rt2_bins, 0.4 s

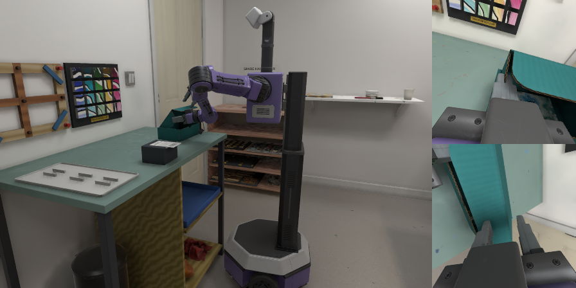R 489 13 198, 58 -10 -81, 80 -13 59, 45. L 523 141 119, 98 -12 -18, -11 -99 6, 2. Base. Camera -76 1557 383, 24 -94 -26, -97 -25 0

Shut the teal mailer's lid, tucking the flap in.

0 129 128 119 128 128 128 130 128 128 128 128 128 128 255 128 128 128
